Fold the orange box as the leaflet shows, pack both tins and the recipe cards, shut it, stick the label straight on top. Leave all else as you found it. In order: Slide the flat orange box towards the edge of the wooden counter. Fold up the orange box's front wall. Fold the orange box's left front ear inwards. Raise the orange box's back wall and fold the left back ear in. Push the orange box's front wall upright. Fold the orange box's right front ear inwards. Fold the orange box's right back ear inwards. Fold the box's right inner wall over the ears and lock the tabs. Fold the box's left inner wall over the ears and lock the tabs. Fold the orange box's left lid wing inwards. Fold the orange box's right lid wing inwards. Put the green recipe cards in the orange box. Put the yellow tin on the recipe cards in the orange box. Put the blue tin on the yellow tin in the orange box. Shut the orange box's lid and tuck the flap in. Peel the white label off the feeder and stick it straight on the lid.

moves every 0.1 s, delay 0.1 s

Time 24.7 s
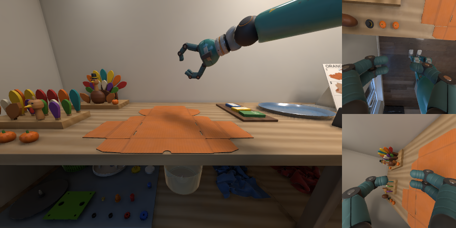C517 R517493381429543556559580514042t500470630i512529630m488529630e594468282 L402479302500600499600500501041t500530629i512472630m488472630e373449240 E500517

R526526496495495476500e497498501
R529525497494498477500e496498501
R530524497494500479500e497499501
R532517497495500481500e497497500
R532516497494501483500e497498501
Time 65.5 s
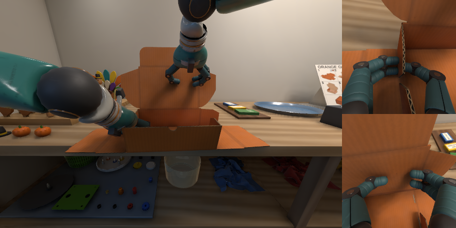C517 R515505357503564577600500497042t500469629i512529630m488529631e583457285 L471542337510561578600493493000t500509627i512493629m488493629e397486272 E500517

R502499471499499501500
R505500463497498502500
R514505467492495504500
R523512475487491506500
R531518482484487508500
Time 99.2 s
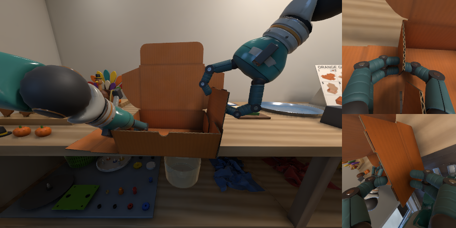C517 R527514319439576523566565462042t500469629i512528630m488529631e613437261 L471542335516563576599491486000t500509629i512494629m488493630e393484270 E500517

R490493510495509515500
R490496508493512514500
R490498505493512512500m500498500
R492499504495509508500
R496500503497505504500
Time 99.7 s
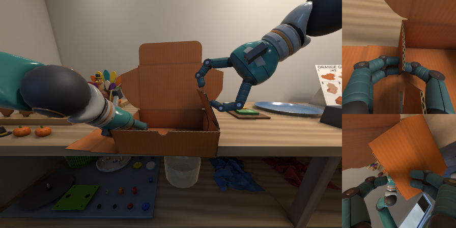C517 R522511322426561528540573445042t500469629i512528630m488529630e616443261 L471542335516563576599491486000t500509629i512494628m488494629e393484270 E500517

R498500502499502502500
hold
hold
R499502501497504500500
R498503501493508501500
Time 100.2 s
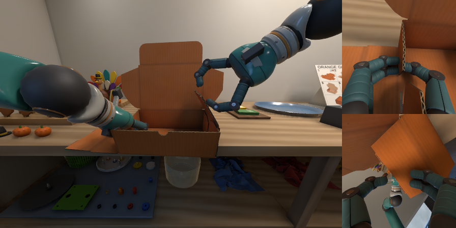C517 R522511323426560530536573442042t500469629i512528630m488528630e615443261 L471542335516563576599492486000t500509629i512494628m488494629e393484270 E500517

R497505502489512502500m500501501
R497507503484517502500
R497508503481520501500
R497509502480520499500
R497509502478518495500m500502501
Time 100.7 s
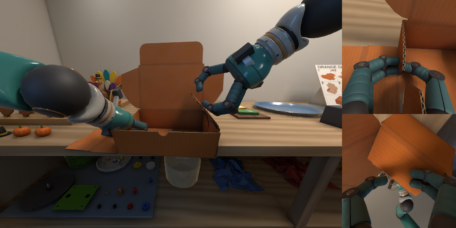C517 R521514323433567533514555417042t500469629i512528630m488528630e605431264 L471542335516563576599492486000t500509629i512494628m488494629e393484270 E500517

R497510503477517492500
R498510504478514490500
R499509503479510489500m500502501
R500508503483502488500
R501507503488493487500m500502501e476504512
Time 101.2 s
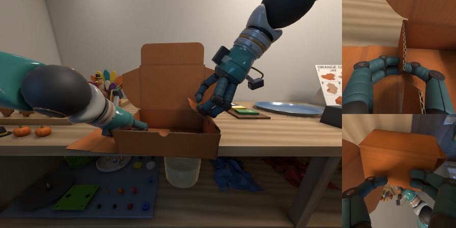C517 R520518323452586516497517402042t500469629i512528630m488529630e583421269 L471542335516563576599492486000t500509629i512494628m488493629e394484270 E500517

R503506503492484487500e487513514
R504505502494478487500e492518515
R504505502496477487500e492519515
R503504503498477487500t500501501m500499500e487514512
R504505504500477487500e482509510
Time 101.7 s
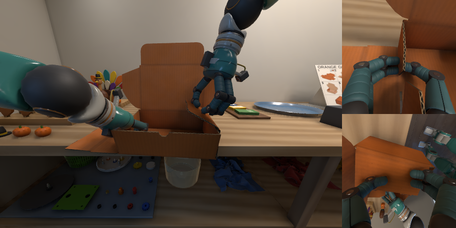C517 R522521323474596493532502405043t500469629i512528630m488530631e576429276 L471542335516563576599492486000t500509629i512494628m488493629e393484270 E500517

R504505504503477487500e484507507
R504505505506477487500t500500501e485503504
R504504506507477487500t500500501
R504506505507477487500
R505505505507477487500
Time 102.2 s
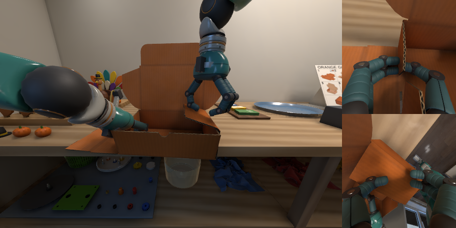C517 R525523325501600496569496427041t500470629i512528630m488529631e567430278 L471542335516563576599492486000t500509629i512494628m488493629e394484270 E500517

R505506505508477490500t500499501
R504507506508477495500
R504508507509477501500e517500499
R504508508510477505500e527502498
R503507508509478507500
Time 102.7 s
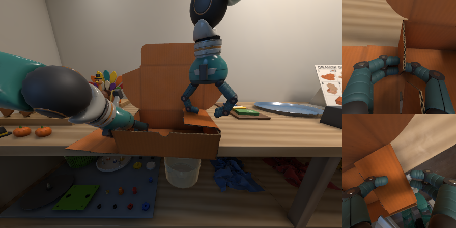C517 R527525328508598516593499462041t500470629i512528630m488529631e571428277 L471542335516563576599492486000t500509629i512494628m488493629e394484270 E500517

R502506508508479507500
R502507506506484506500
R502505505504490504500
R501505503502495502500t500498502
hold
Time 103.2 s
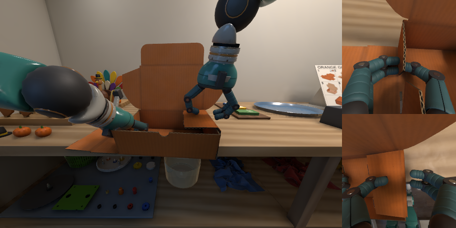C517 R527526331492596528599511492041t500470629i512528630m488529631e580429275 L471542335516563576599492486000t500509629i512494628m488493629e394484270 E500517

R501504502
hold
Rt500499502 Lt500486490i500511495
L499513501500500500500t500483488i500513494m500514492
L499512501499500500500
Rt500499502 L499512501496499500500
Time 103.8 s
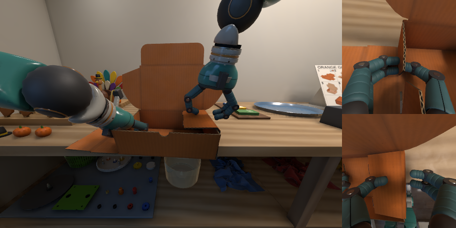C517 R527526331491595529599512493042t500469629i512528630m488529631e581429275 L471542335516564575599492486000t500509629i512494628m488494629e394483270 E500517

Rt500500502 L499512501493499500500
R501504502500501501500t500501501 L499511501490500500500
R500505502501501502500t500502501i500499501m500498500 L498511501489500500500
R500509502505501505500t500502500i500499500m500498499 L498511501489499500500
R500512502508502509500t500505498i500495499m500494498e513504498 L498511501490499500500
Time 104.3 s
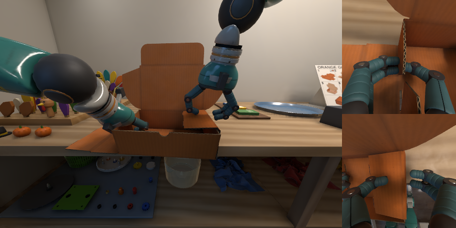C517 R527527331489594531599514492040t500471629i512528631m488528631e582429275 L471542335515573567599492487000t500509629i512494628m488494630e395479272 E500517

R499514501510503508500t500509497i500492497m500491497e513509501 L498511500492500500500
R498516501510503503500t500513496i500489496m500489496e506512505 L498511500494500500500
R497515501508502499500t500509498
R497514500505502497500t500504501i500498500m500495499
R498514501502501497500t500500503i500501501m500498501
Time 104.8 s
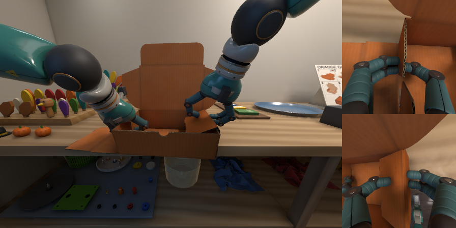C517 R526530332484586548597523493029t500477625i512522628m488524628e584431276 L471543335514578561599491488000t500509628i512494628m488493630e396477273 E500517

Rt500498504i500502502m500499502
R499513500m500499501
Rt500497505
hold
R500511500499500500500t500499502m500499500
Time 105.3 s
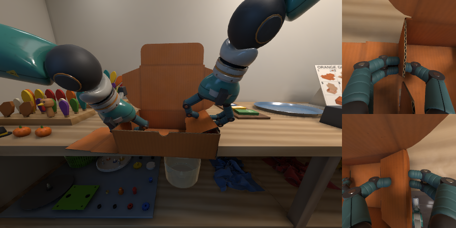C517 R525530332485586549597521493032t500477624i512525630m488527630e584432276 L471542335514578561599491488000t500509628i512494628m488493630e396477273 E500517

R500510500498500501500t500500501m500499500
R501508499496499503500t500499500i500501500m500501500
R502504499494499505500t500500501m500499500e512505498 L498510500
R503499499493499502500t500499501i500502500m500501500e511504498
R503494500492498497500e506503499
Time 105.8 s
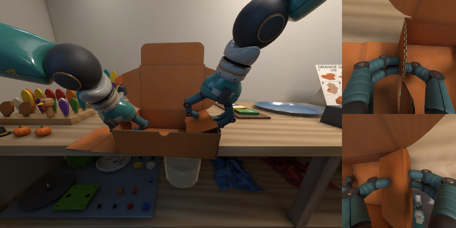C517 R526530331480588542596526492035t500475624i512526630m488528630e588433275 L471542335514578561599491488000t500509628i512494628m488493630e396477273 E500517

R502492499489500492500t500499501i500502500m500503500e494500502
R501491498487504487500i500500499m500501500
R499492494487510487500t500498501i500501500m500501500
R497493490488517490500m500499500
R497495488490522493500t500497501i500502500m500501500
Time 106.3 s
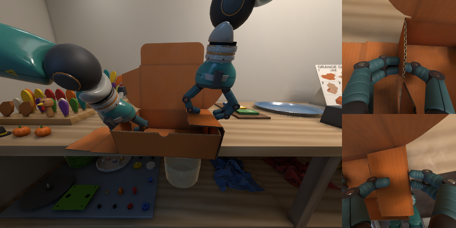C517 R527525328502597523597504475038t500473625i512527630m488530630e578431277 L471542335514578561599491488000t500509628i512494628m488493630e396477272 E500517

R497497487491524495500t500499500i500501500m500499500
R497497487491525497500t500497500i500502500m500502500
R496497487492526500500t500499500i500501500m500501500
R496498486493526503500t500495503i500503501m500503501
R496498486494526506500t500496504i500502500m500501500
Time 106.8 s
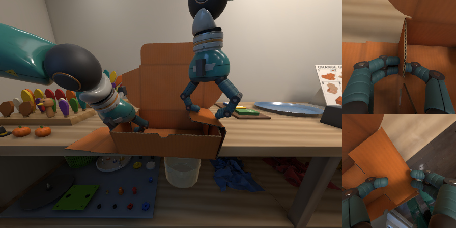C517 R525522319510599504574495433043t500470625i512530630m488531631e572430277 L471542335515578561599491488000t500509628i512494628m488493630e396477272 E500517

R495498486495526507500t500493506i500504502m500503502e506495496
R495499485496526507500i500501500m500500499
R495500485497526508500t500494507i500504504m500503504
R494501486499526509500i500502502m500502502
R493502486502526509500t500495506i500503504m500503504
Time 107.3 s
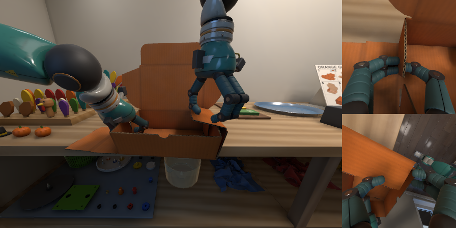C517 R522521311494600497533499406056t500461634i512534633m488534633e578426274 L471543335514578561599491488000t500509628i512494628m488493630e396477272 E500517

R493503486504525509500
R494504489508521508500t500499502
R495506492512517506500t500502500e492479486
R496506495513511504500t500504498e485479487
R498505498511506502500t500504498
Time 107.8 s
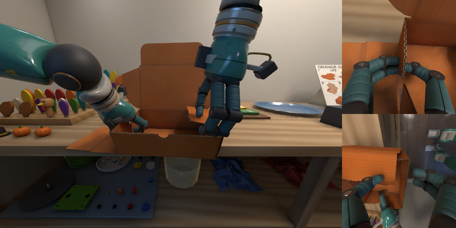C517 R518522306483596520497520402059t500459637i512536636m488536635e576415266 L471542335514578561599491488000t500509628i512494628m488493630e396477273 E500517

R499504501509503500500t500504498
R500504501509502500500t500503498
R500504501509502500500t500503498e468486489
R500505500509501499500e485497498
R500507502512501499500e514512513
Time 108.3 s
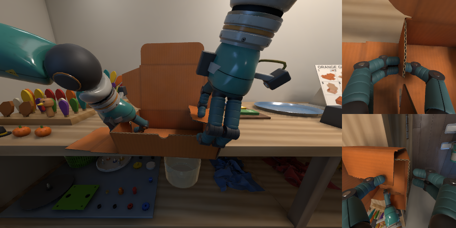C517 R518524306484591537494537407055t500463634i512536636m488536635e562408261 L471543335515578561599491488000t500509628i512494628m488493630e396477273 E500517

R500507506514502500500e531526523 Le501501501
R499504511512502501500e529528522
R500502515509501500500t500501501e521523516
R500503515505500500500t500500501e514516511
R501501513503500500500e510510506
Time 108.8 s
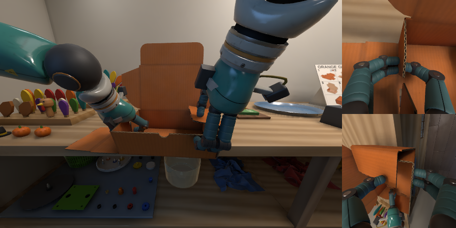C517 R518526311484582554492554416054t500465634i512536636m488536635e574419270 L471542335514578561599491488000t500509629i512494628m488494630e396476273 E500517

R501501509t500499501e508507504
Re507506503
R499501503
hold
hold
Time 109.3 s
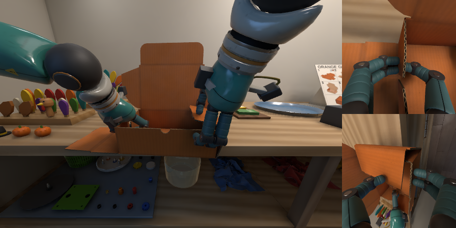C517 R518525313485582555492555417055t500464635i512536636m488536635e576422271 L471542335514578561599491488000t500509629i512494628m488494630e396476273 E500517

L498510500498499501500
Rt500499500 L498510500498499502500
Ri500498500 L498511500499498503500t500485489i500512494m500513491
L498511500500497504500t500485490m500512492
L498511500501497504500i500511494
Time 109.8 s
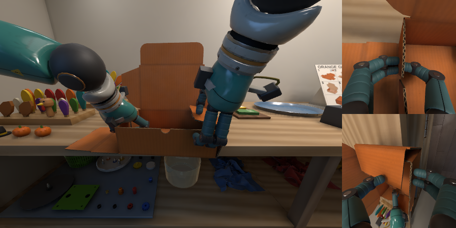C517 R518526313485582555492555417056t500463635i512536636m488536635e576422272 L471542335509578562599496490000t500509628i512494628m488494630e398476274 E500517

L498511500502498503500t500486491i500511495
L498512500503499501500m500512493
L498512500503499500500
L498512500502499500500
Rt500501500 L498512501501499500500
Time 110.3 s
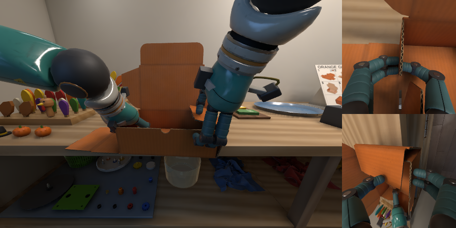C517 R518526313485582555492555417056t500463635i512536636m488536635e576422272 L471542335506574567600499492000t500509628i512494629m488494629e399478275 E500517

hold
L498512501500500500500
R500501502
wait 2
Rt500501500
hold
R500500503
Rt500502500
hold
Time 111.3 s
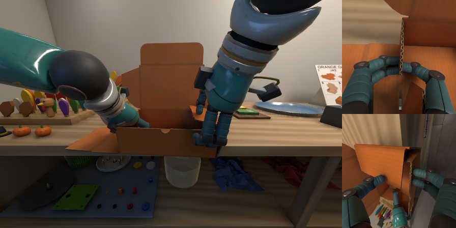C517 R519525313485582555492555417056t500463635i512536636m488536635e576422272 L471542335506573568600499492000t500509628i512494629m488494629e399478275 E500517

Ri500498500
hold
R500501502498499500500t500499501i500499501m500501501e504501500 Lt500484489i500513493m500513493
R501500501494498500500e509501498 Li500513492m500514492
R502498499489497499500t500497502i500500503m500502502 Lt500483488
R502496498485496499500i500500503m500501502e504489491
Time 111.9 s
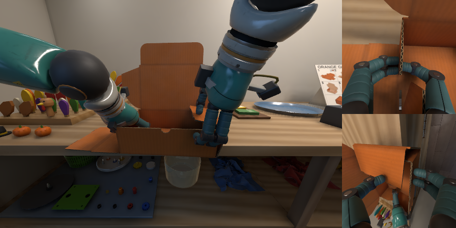C517 R519525312484585550494550413056t500463636i512536637m488537636e578420270 L471543335506573568600499492000t500509628i512494629m488494629e399478275 E500517

R501496498482496500500t500499501i500502503m500502503e511499496
R501494500480495499500i500502501m500501502e519514504
R502492501479494499500t500502499e523524509
R503494500479491497500t500501500i500502501m500501502
R504495502482486495500t500502500i500501501
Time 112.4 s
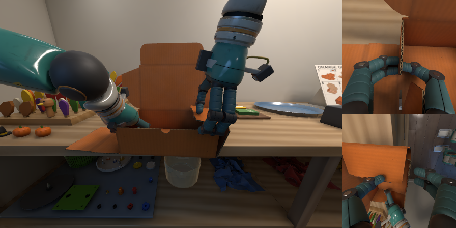C517 R520522311483597516503517401060t500462637i512539640m488539639e587427272 L471542335506573568600499492000t500509628i512494629m488494629e399478275 E500517

R504495504488481493500t500500501i500502502m500501502
R506497507494477491500t500501501
R508499509498474491500t500501502i500501502m500501502
R508500511500474492500t500501502
R509501513503474493500t500500503i500501502m500501502
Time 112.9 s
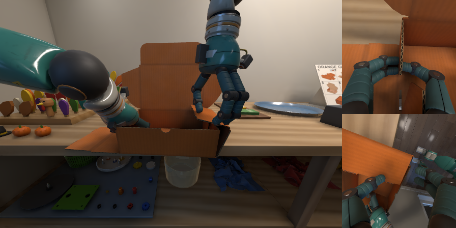C517 R524519313497600497543499410060t500463638i512541642m488541642e583433277 L471542335506573568600499492000t500509628i512494629m488494629e399478275 E500517

R508502515506474494500
R508502516507474495500t500498503i500501502
R508503516508474497500e503499498
R507504516509474500500t500497502m500500501
R506504516510476503500t500497502
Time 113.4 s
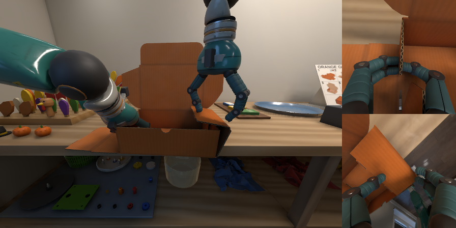C517 R529520321504599510581503442063t500462642i512543645m488542644e585434276 L471543335506573568600499492000t500509628i512494629m488494629e399478275 E500517

R505506516511478508500t500497501
R504507516511480512500t500497501
R504507515511481514500t500500499i500498500m500499500
R502507514511482514500t500504499i500495500m500496500
R501507512509486512500t500512497i500490499m500490499
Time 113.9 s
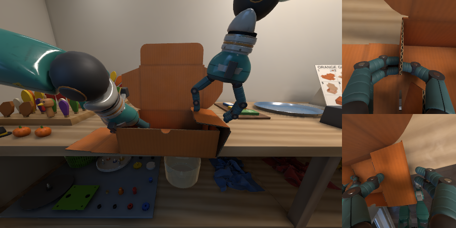C517 R531523329478593528594528481065t500459643i512542645m488542645e601441272 L471543335506573568600499492000t500509628i512494629m488494629e399479275 E500517

R499507509507492509500t500522494i500483497m500482497
R497506506505497506500t500520494i500484497m500484497
R495505504503499504500t500519493i500484496m500483496
R495505503502501503500m500489497
R495505503502502503500t500506497m500493497e498499501
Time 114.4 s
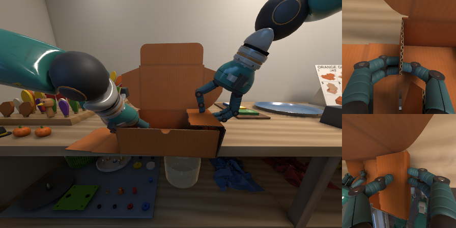C517 R529525333463586535591541495021t500484635i512521641m488523641e606446271 L471543335506573568600499492000t500509628i512494629m488494629e399479275 E500517

R495506503502501502500t500501499i500499499m500497498
R494506503502501502500t500498499i500500494m500497493
R494507502502501503500t500497495i500501487m500497487
R494507502502501503500t500495491i500503489m500499489
R494505502t500498493i500501494m500496493
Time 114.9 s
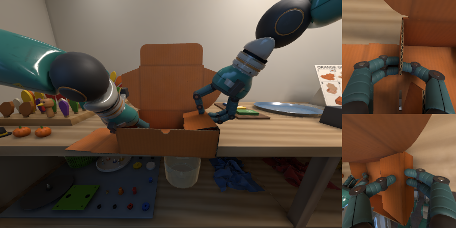C517 R527527333459582539589546495020t500484631i512519632m488523633e605447271 L471543335506573568600499492000t500509628i512494629m488494629e399479275 E500517

Rt500496498i500502499m500498499
Rt500495502i500502500m500500501
Ri500503501m500499501
hold
hold
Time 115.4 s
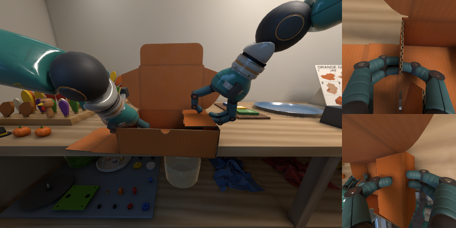C517 R527527334459582540588547495029t500478627i512522629m488526630e605447272 L471543335506573568600499492000t500509628i512494629m488494629e399479275 E500517

R498503501i500502501m500499501
Ri500501500m500499500
R498503501500500499500i500499500m500499500
R498502500499500498500t500498500i500501500m500502500
R498502500499500496500t500497500i500503500m500503500
R499502501499500495500t500498500i500502500m500502500
